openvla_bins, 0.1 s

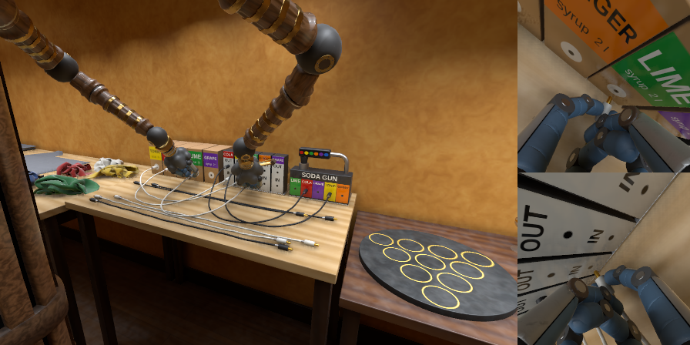R -43 52 1170, 3 48 87, -52 75 -40, 0, tips 0 21 145, 14 0 177, 0 -25 105, -15 0 178. L -337 11 1295, 29 56 77, 34 -82 46, 0, tips 0 -21 146, 12 -2 174, 0 24 104, -16 2 178. Base. Camera 429, 1 -96 -29

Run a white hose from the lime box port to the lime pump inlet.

128 128 128 128 128 128 0 128 128 128 128 128 128 128 128 128 128 128 128 128 128 128 128 128 128 0 128 128 128 128 128 128 128 128 128 128 128 128 128 128 128
